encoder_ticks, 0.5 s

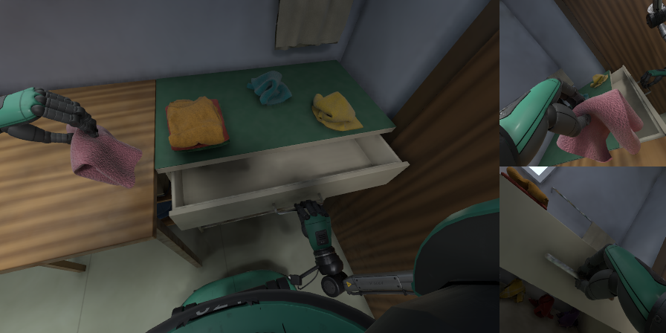R joints 8 53 -81 89 -95 -87 143, 329 -252 672, 88 -1 -48, 48 1 88, 0, tips 15 42 124, 22 52 126, 3 49 125, -12 55 121, -28 55 110. L joints 27 53 -9 96 124 -77 -69, 470 219 970, 9 -58 -81, -12 80 -59, 7, tips 16 -38 123, 20 -61 125, 5 -58 126, -12 -54 122, -28 -55 109. Torso joints 236. Base. Head -14 49. Camera 132 -18 1275, 53 -16 -83, -24 -97 3
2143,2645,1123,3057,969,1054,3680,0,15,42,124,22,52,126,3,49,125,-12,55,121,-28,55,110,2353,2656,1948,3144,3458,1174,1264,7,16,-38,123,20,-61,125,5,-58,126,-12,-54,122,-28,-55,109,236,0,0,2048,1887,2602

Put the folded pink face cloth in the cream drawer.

2124,2650,1116,3061,958,1030,3691,0,18,74,107,19,33,116,4,42,121,-12,52,120,-27,49,108,2353,2657,1948,3146,3457,1175,1266,0,20,-69,108,21,-44,118,5,-46,120,-12,-54,121,-28,-56,109,236,0,0,2048,1887,2602
